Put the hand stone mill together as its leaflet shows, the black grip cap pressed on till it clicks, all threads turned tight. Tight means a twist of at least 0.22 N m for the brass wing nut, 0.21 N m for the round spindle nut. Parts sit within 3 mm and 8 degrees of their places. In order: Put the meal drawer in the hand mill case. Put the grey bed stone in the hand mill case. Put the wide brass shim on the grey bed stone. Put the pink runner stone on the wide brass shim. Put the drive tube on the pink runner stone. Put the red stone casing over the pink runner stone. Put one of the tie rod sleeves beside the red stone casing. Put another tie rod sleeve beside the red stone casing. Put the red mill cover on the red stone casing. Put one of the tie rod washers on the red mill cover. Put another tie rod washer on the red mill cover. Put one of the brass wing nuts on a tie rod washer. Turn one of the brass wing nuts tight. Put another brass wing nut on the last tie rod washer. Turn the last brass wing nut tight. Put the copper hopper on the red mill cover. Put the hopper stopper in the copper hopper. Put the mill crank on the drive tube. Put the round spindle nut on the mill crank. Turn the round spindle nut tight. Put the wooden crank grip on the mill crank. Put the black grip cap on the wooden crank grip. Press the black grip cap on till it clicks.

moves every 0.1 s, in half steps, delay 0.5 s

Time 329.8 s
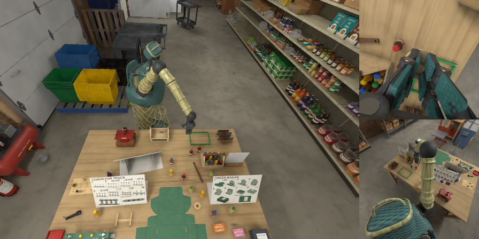C549 R539804475500600500491500600010e469675542

B465499525
R499500502 B462499527
B459499530
B456499533
B454498534
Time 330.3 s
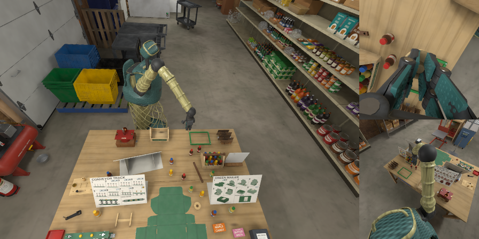C549 R540803490500600500483500599010e464675553

R501498502 B451498537
B448498538
B445498539
B442498542
B441498544
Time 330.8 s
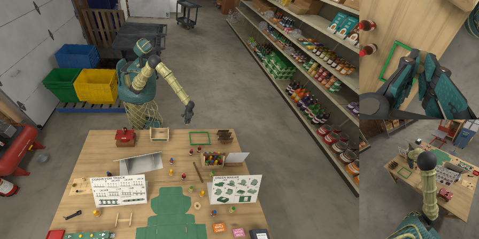C549 R537804510500600500474500596010e457675564

B439497546
B437497547
B434497548
B433497549
B431497551
